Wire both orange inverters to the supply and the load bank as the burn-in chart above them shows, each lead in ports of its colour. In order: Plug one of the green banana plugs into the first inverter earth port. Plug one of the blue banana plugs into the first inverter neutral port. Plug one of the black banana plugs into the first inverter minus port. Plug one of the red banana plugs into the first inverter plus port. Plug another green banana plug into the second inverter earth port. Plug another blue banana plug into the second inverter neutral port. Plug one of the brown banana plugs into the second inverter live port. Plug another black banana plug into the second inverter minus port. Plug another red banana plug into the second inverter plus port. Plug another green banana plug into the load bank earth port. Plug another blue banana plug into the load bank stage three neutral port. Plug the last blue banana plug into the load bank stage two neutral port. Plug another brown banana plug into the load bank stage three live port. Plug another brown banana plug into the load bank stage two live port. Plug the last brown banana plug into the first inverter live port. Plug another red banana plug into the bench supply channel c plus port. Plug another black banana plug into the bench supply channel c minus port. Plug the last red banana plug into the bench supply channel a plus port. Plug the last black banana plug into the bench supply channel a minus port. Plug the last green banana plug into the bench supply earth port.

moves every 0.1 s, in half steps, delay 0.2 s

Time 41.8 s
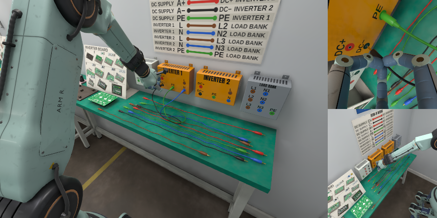C536 R489598434534579551457562434000t500494630i509504634m492504633e456499332

hold
hold
hold
R498508496486494504500
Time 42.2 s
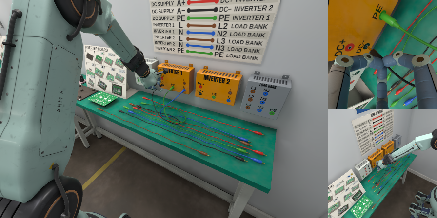C536 R490598434534579551457562434000t500494630i509504634m492504633e457499332

R495516493472490508500
R487522484469492513500
R482524472469498518500
R475520461469500521500
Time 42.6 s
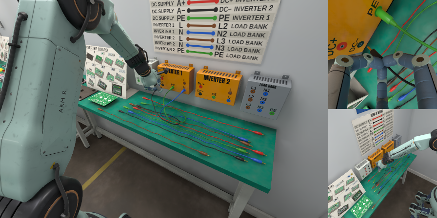C536 R489601432528586542458551425000t500494630i509504634m492504633e457500334

R470512454471500520500
R471492457483500512500
R475468464
R486446476511500493500
